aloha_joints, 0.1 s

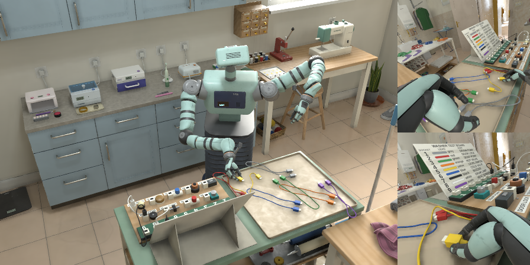R joints 59 14 -47 87 13 -77 150, 638 68 18, 52 67 -52, 79 -61 1, 5, tips 13 27 105, 13 53 106, 6 37 58. L joints 59 130 -41 120 155 -49 31, 427 333 246, 0 -50 -87, -100 0 0, 15, tips 12 -20 104, 13 -59 105, 6 -36 62. Torso joints 184. Base. Camera 2199 51 1320, -83 -10 -55, -10 99 -2
[1.023, 2.275, -0.707, 2.095, 2.704, -0.850, 0.542, 0.19, 0.012, -0.020, 0.104, 0.013, -0.059, 0.105, 0.006, -0.036, 0.062, 1.036, 0.248, -0.823, 1.521, 0.235, -1.351, 2.623, 0.06, 0.013, 0.027, 0.105, 0.013, 0.053, 0.106, 0.006, 0.037, 0.058, 0.184, 0.000, 0.000, 0.000]

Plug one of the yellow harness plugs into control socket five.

[1.023, 2.276, -0.708, 2.096, 2.703, -0.848, 0.542, 0.19, 0.013, -0.020, 0.104, 0.013, -0.059, 0.105, 0.005, -0.037, 0.061, 1.047, 0.249, -0.800, 1.549, 0.269, -1.390, 2.607, 0.00, 0.013, 0.035, 0.103, 0.014, 0.044, 0.104, 0.006, 0.037, 0.055, 0.184, 0.000, 0.000, 0.000]
